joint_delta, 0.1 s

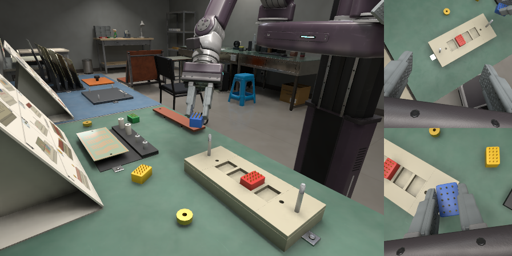R joints -27 20 89 36 88 18 68, 475 98 138, 34 51 -79, 83 -56 0, 29. L joints 63 0 22 125 55 45 49, 302 379 352, 53 -23 -82, -40 -92 -1, 94. Torso joints 879. Base. Camera 678 585 324, -33 -86 -39, -93 36 2

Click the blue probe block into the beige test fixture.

R435468533486588409538491 L500500501500501499498500
